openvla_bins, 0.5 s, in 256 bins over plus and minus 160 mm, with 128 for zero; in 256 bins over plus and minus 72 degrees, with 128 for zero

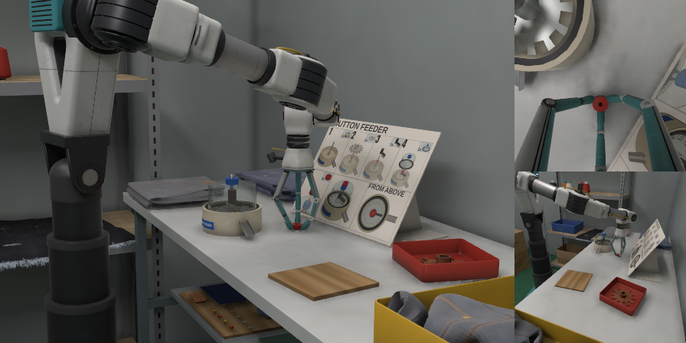R 104 138 1828, 0 99 17, 91 -7 42, 24, tips 0 -19 199, 17 10 199, -14 10 199. Base. Camera 467, 0 -98 -17

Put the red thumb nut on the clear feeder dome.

128 104 124 128 123 127 14 128 128 128 127 128 128 128 128 128 128 128 128
